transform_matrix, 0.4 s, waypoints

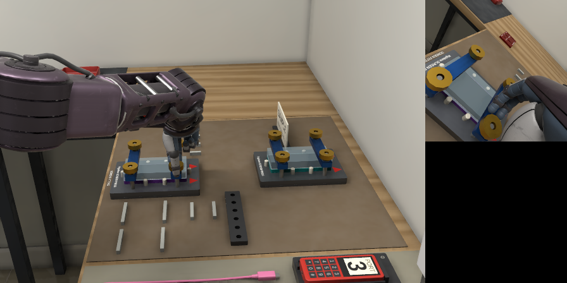R 450 -224 65, 0 -1 -100, 33 94 -1, 35, tips 12 15 104, 20 63 105, 6 64 105, -8 33 56, -18 33 50. Base. Camera 190 -968 537, 36 80 -48, 91 -42 -2
matrix: -0.943 0.332 -0.004 0.450 0.333 0.943 -0.012 -0.224 0.000 -0.013 -1.000 0.065; gripper: 0.035; thumb: 0.012 0.015 0.104; index: 0.020 0.063 0.105; middle: 0.006 0.064 0.105; ring: -0.008 0.033 0.056; little: -0.018 0.033 0.050
base: 0.000 0.000 0.000

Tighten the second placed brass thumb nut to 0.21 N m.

matrix: -0.999 0.041 -0.004 0.450 0.041 0.999 -0.002 -0.223 0.003 -0.003 -1.000 0.065; middle: 0.006 0.063 0.105; ring: -0.008 0.034 0.055
